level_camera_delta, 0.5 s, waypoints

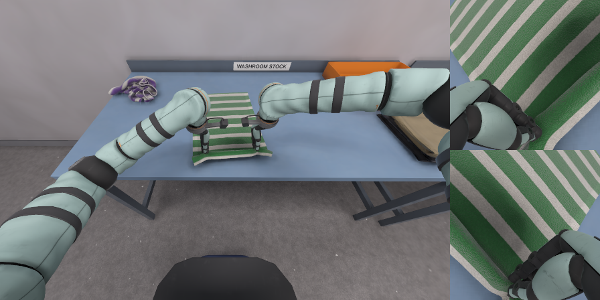R 113 428 338, 4 90 -44, -8 44 89, 0, tips 11 30 105, 18 40 105, 4 40 105. L -68 427 319, 5 90 -44, 9 -44 -89, 0, tips 11 -39 103, 17 -36 103, 3 -43 106. Base. Head 0 40. Camera 1278, 0 80 60, 100 0 0

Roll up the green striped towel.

R498504519469499497500t507540476i495475484m501487492 L498504520469500497500t508466477i497521486m502516491 B500500500 E500500
